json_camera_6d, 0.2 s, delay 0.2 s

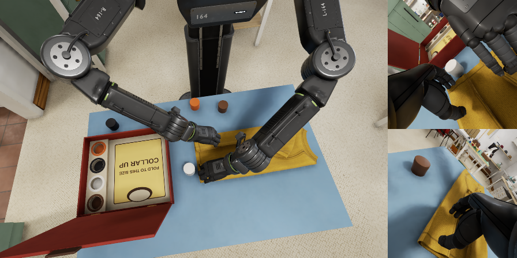R 43 38 731, 4 40 91, 99 -14 2, 47, tips 13 10 104, 18 69 105, 3 69 105, -11 69 102, -24 71 91. L 66 144 682, 4 40 91, 99 -14 1, 46, tips 12 -10 104, 18 -68 105, 3 -69 105, -11 -69 102, -23 -70 92. Base. Camera 1529, -4 -40 -91
{"right": {"position": [0.043, 0.038, 0.731], "rotation": [-0.132, -0.905, 0.405, 0.990, -0.138, 0.017], "gripper": 0.047, "thumb": [0.013, 0.010, 0.104], "index": [0.018, 0.069, 0.105], "middle": [0.003, 0.069, 0.105], "ring": [-0.011, 0.069, 0.102], "little": [-0.024, 0.071, 0.091]}, "left": {"position": [0.066, 0.144, 0.682], "rotation": [-0.136, -0.903, 0.407, 0.990, -0.143, 0.015], "gripper": 0.046, "thumb": [0.012, -0.010, 0.104], "index": [0.018, -0.068, 0.105], "middle": [0.003, -0.069, 0.105], "ring": [-0.011, -0.069, 0.102], "little": [-0.023, -0.070, 0.092]}, "base": [0.000, 0.000, 0.000]}

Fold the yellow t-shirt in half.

{"right": {"position": [0.044, 0.040, 0.736], "rotation": [-0.132, -0.904, 0.406, 0.990, -0.137, 0.018], "gripper": 0.047, "thumb": [0.013, 0.010, 0.104], "index": [0.018, 0.069, 0.105], "middle": [0.003, 0.069, 0.105], "ring": [-0.010, 0.069, 0.102], "little": [-0.023, 0.071, 0.091]}, "left": {"position": [0.066, 0.146, 0.687], "rotation": [-0.136, -0.904, 0.406, 0.990, -0.141, 0.018], "gripper": 0.046, "thumb": [0.012, -0.009, 0.104], "index": [0.018, -0.068, 0.105], "middle": [0.003, -0.068, 0.105], "ring": [-0.011, -0.069, 0.102], "little": [-0.023, -0.071, 0.092]}, "base": [0.000, 0.000, 0.000]}
